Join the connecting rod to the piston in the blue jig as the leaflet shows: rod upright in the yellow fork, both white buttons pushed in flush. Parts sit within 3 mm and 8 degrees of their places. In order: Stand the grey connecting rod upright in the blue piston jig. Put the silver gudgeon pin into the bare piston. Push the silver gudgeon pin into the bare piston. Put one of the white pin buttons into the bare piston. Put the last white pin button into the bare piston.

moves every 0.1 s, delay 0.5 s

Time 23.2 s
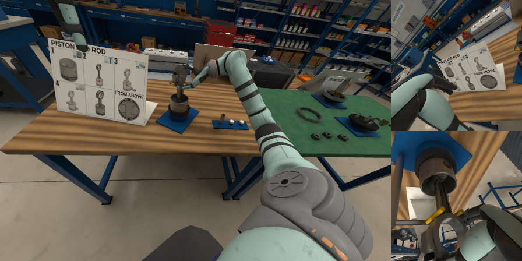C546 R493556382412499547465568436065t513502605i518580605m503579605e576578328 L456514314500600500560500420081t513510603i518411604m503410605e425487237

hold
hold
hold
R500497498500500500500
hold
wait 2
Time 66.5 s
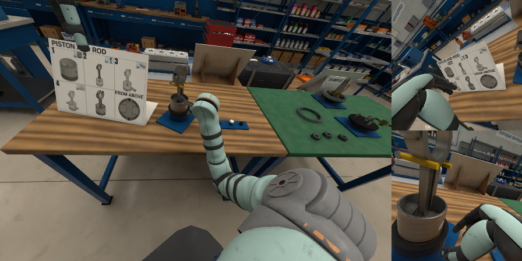C546 R508592372457584533545489588018t512518604i513560605m506537562e544616299 L456514314500600500560500420081t513510603i518411604m503410605e426487237

R504496499505496495500t500502500i500497500
R507496500509492491500t501504499i501495499m500500498
R507496500510491490500t500501500i500499500m499500500
R507496501511491490500i500501500
R507496501511490490500m500500501
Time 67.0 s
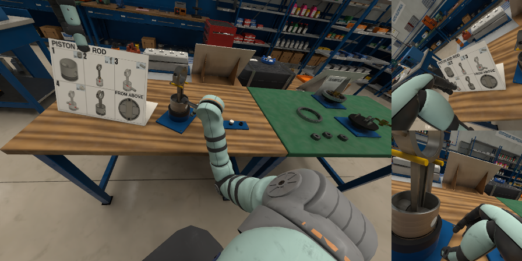C546 R509592371458584533545489588018t512518604i513560605m506537562e545617299 L456515314500600500560500420081t513510603i518411604m503410605e426487237

R507496500510490490500
R507496500510491490500t500499500i500501500e537489502
R507496500510491490500
R507496500510491490500
R507496500510491490500
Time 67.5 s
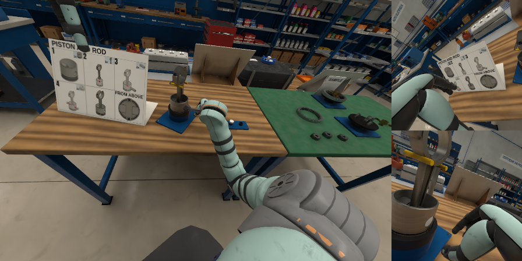C546 R513591372466585541531469590015t513520604i513558605m505537562e559616300 L456514314500600500560500420081t513510603i518411604m503410605e425487237

R507497500510490489500
R507497500511490489500
R507496501511491490500
R507496501510491490500
R508497500510491490500e528478497
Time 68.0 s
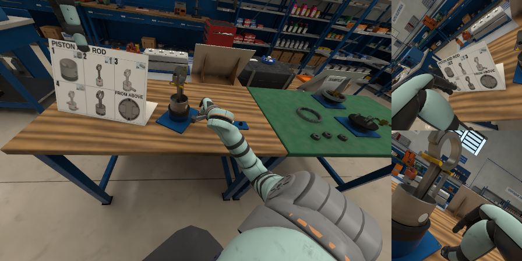C546 R517590373475582552507448585017t513519604i513559605m505537562e579610300 L456514314500600500560500420081t513510603i518411604m503410605e425487237

R508497500510491490500e526478496
R508497500510490490500
R509497500510490490500
R509497500510491490500
R509497500510491490500
